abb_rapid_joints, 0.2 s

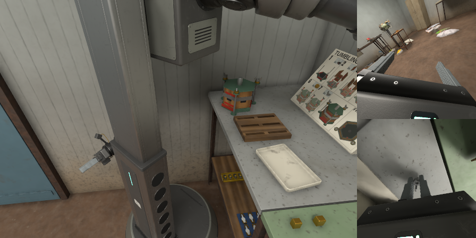R joints 64 59 -120 43 -41 24 -35, 409 -706 878, 0 0 -100, -83 -56 0, 16. L joints -4 -4 138 17 57 40 -160, -284 219 748, -99 -1 -14, 8 77 -63, 110. Torso joints 931. Base. Camera -399 -533 1422, 57 59 -57, 70 -71 -5
T_ROB_R: MoveAbsJ [63.7,58.7,-119.7,42.8,-40.5,24.1,-35.0], vmax, fine, tool0;
T_ROB_R: g_MoveTo 15.8;
T_ROB_L: MoveAbsJ [-4.0,-3.8,138.3,16.8,57.4,39.9,-160.4], vmax, fine, tool0;
T_ROB_L: g_MoveTo 110.0;
Set_torso [931.2];
Set_base [0.0,0.0,0.0];

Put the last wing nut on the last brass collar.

T_ROB_R: MoveAbsJ [71.7,65.3,-119.8,63.9,-44.2,11.5,-41.4], vmax, fine, tool0;
T_ROB_R: g_MoveTo 0.0;
T_ROB_L: MoveAbsJ [-4.0,-3.8,138.3,16.8,57.5,39.8,-160.4], vmax, fine, tool0;
Set_base [-0.1,0.0,0.0];
